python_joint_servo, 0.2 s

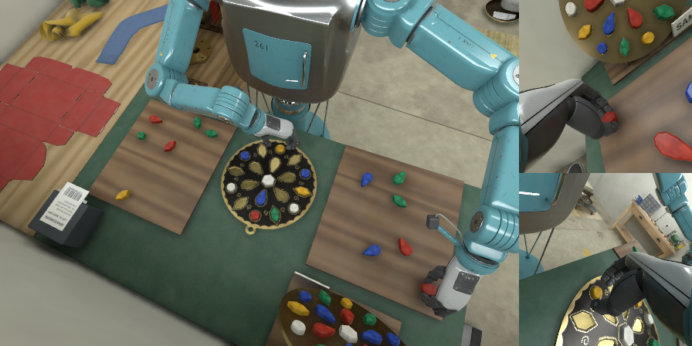R joints 67 8 -65 103 76 -81 -27, 361 89 40, 0 0 -100, -35 94 0, 41, tips 15 19 124, 21 75 125, 4 75 125. L joints 83 72 -80 72 82 -45 8, 586 541 29, 0 0 -100, -100 -10 0, 20, tips 16 -28 124, 21 -63 125, 4 -63 125. Torso joints 237. Base. Camera 720 236 732, -34 -22 -92, -39 92 -7
right.servo_j([1.167, 0.139, -1.127, 1.797, 1.334, -1.418, -0.476])
right.gripper.move(0.041)
right.move_thumb(0.015, 0.019, 0.124)
right.move_index(0.021, 0.075, 0.125)
right.move_middle(0.004, 0.075, 0.125)
left.servo_j([1.457, 1.252, -1.395, 1.257, 1.436, -0.790, 0.137])
left.gripper.move(0.020)
left.move_thumb(0.016, -0.028, 0.124)
left.move_index(0.021, -0.063, 0.125)
left.move_middle(0.004, -0.063, 0.125)
torso.move(0.237)
base.move(0.000, 0.000, 0.000)

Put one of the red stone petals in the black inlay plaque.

right.servo_j([1.193, 0.186, -1.085, 1.826, 1.426, -1.472, -0.545])
right.gripper.move(0.036)
right.move_thumb(0.015, 0.022, 0.124)
right.move_index(0.021, 0.072, 0.125)
right.move_middle(0.004, 0.073, 0.125)
left.servo_j([1.483, 1.267, -1.386, 1.307, 1.399, -0.832, 0.192])
left.gripper.move(0.004)
left.move_thumb(0.016, -0.038, 0.122)
left.move_index(0.021, -0.056, 0.123)
left.move_middle(0.004, -0.059, 0.124)
